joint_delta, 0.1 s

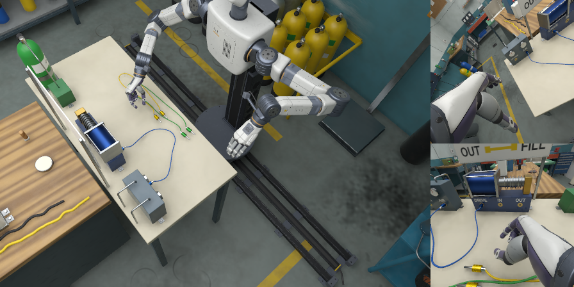R joints 22 46 -37 114 36 -49 72, 543 -138 88, 12 64 -76, 98 -18 0, 15, tips 15 26 124, 15 68 125, 6 43 74, -10 40 66, -21 39 59. L joints 82 103 -61 128 87 -72 28, 400 419 318, 0 0 -100, -100 0 0, 96, tips 15 12 123, 21 -106 124, 4 -106 125, -13 -107 122, -28 -104 102. Torso joints 759. Base. Camera 970 803 1567, -35 -32 -88, -75 65 6

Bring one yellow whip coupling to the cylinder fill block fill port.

R515538463488609561392500t500500500i500500500m500500500r500500500l500500499 L500499500499500500500500 B500500500
